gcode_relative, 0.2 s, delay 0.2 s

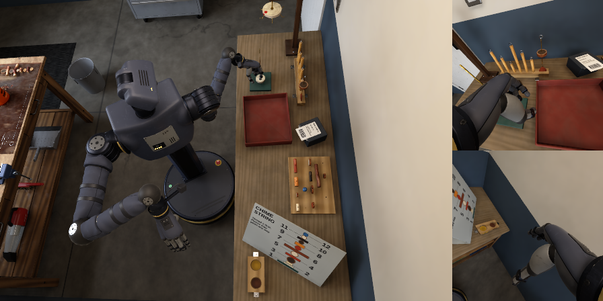R 497 -75 1263, 0 0 -100, 100 0 0, 96, tips 15 -12 123, 21 106 124, 4 106 125, -13 107 122, -28 104 102. L -133 561 982, 41 -1 -91, -2 -100 0, 17, tips 15 -24 124, 15 -69 126, 6 -43 74, -10 -40 66, -22 -39 60. Camera 783 125 2424, -39 7 -92, 43 90 -12

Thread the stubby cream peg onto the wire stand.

T2 G91 G1 X45.4 Y5.6 Z12.9 A0.1 B-0.2 C-1.5 S16.4
